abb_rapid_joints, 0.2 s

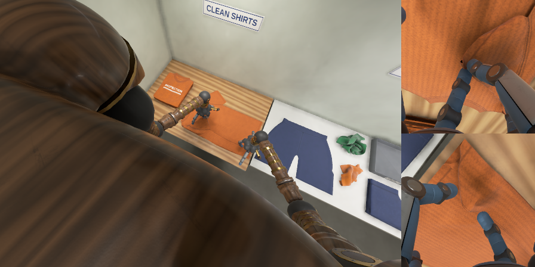R joints 55 29 -109 83 28 -75 -52, 504 -104 873, 0 0 -100, -18 98 0, 50, tips 0 -35 179, 146 0 157, 0 35 179, -146 0 158. L joints -89 -20 78 84 20 -80 82, 520 341 882, 0 0 -100, -29 -96 0, 0, tips 0 11 182, 115 0 177, -2 -6 182, -115 0 177. Torso joints 720. Base. Head 38 70. Camera 79 34 1936, 26 20 -94, 61 -79 0
T_ROB_R: MoveAbsJ [54.9,28.7,-109.0,83.3,27.7,-74.8,-51.6], vmax, fine, tool0;
T_ROB_R: g_MoveTo 50.4;
T_ROB_R: Set_thumb [0.0,-35.0,178.7];
T_ROB_R: Set_index [146.2,0.0,157.4];
T_ROB_R: Set_middle [-0.1,35.1,178.7];
T_ROB_R: Set_ring [-145.8,0.0,157.5];
T_ROB_L: MoveAbsJ [-89.4,-20.3,77.7,84.1,20.0,-79.9,82.2], vmax, fine, tool0;
T_ROB_L: g_MoveTo 0.0;
T_ROB_L: Set_thumb [0.0,10.9,181.9];
T_ROB_L: Set_index [115.4,0.0,176.8];
T_ROB_L: Set_middle [-1.5,-6.2,182.1];
T_ROB_L: Set_ring [-115.2,0.0,177.0];
Set_torso [719.7];
Set_base [0.0,0.0,0.0];
Set_head [37.6,70.3];

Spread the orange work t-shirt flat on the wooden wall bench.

T_ROB_R: Set_thumb [0.0,-35.5,178.8];
T_ROB_R: Set_index [146.1,0.0,157.5];
T_ROB_R: Set_middle [0.0,34.9,178.8];
T_ROB_R: Set_ring [-145.9,0.0,157.4];
T_ROB_L: MoveAbsJ [-91.8,-20.2,79.9,82.6,20.0,-79.2,82.0], vmax, fine, tool0;
T_ROB_L: Set_thumb [0.0,-20.2,160.9];
T_ROB_L: Set_index [116.0,0.0,176.4];
T_ROB_L: Set_middle [0.2,36.5,151.7];
T_ROB_L: Set_ring [-115.0,0.0,177.5];
Set_base [-0.2,-0.2,0.0];
